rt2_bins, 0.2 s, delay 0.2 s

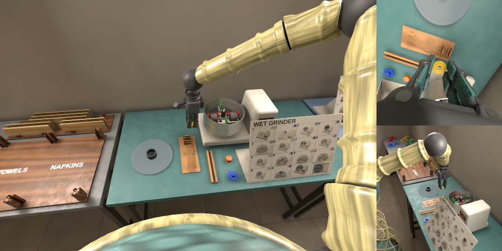R 706 -93 1032, 0 1 -100, 100 2 0, 29. Base. Camera 130 -10 1617, 69 -8 -72, -12 -99 0

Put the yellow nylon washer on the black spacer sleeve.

0 146 90 139 128 128 128 195 128 128 128
